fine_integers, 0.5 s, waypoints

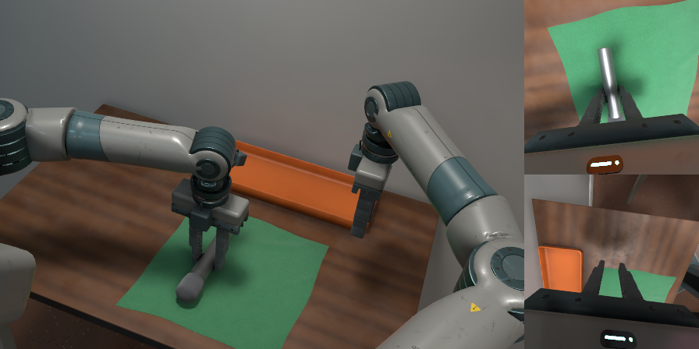R 709 -283 128, 0 0 -100, -100 6 0, 34. L 605 -27 22, 0 0 -100, -6 -100 0, 37. Camera -109 -301 909, 73 19 -66, 32 -94 8
70930,-28335,12756,21451,-22875,11,3389,60494,-2748,2197,31376,-986,27,3669

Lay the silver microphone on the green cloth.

70844,-28233,12820,21459,-22865,10,3389,60414,-2697,1998,31391,-977,31,5369
